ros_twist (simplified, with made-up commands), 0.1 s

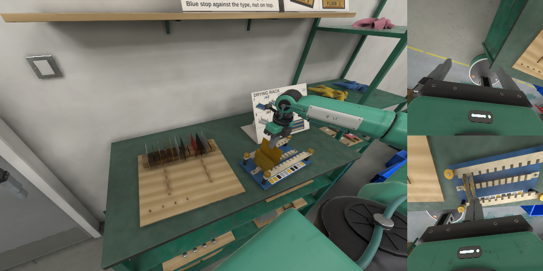R 403 -571 166, 0 0 -100, -6 -100 0, 0. L 553 287 263, 0 0 -100, 0 -100 0, 110. Base. Head -32 38. Camera 127 -47 624, 67 -41 -62, -53 -85 0

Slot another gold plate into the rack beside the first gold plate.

right_twist: {linear: {x: 0.003, y: 0.006, z: 0.002}, angular: {x: 0.02, y: 0.04, z: 0.01}}
right_gripper: {position: 0.000}
left_twist: {linear: {x: 0.000, y: 0.000, z: 0.000}, angular: {x: 0.00, y: 0.00, z: 0.00}}
left_gripper: {position: 0.110}
cmd_vel: {linear: {x: 0.000, y: 0.000}, angular: {z: 0.00}}
head: {pan: 0.00, tilt: 0.00}
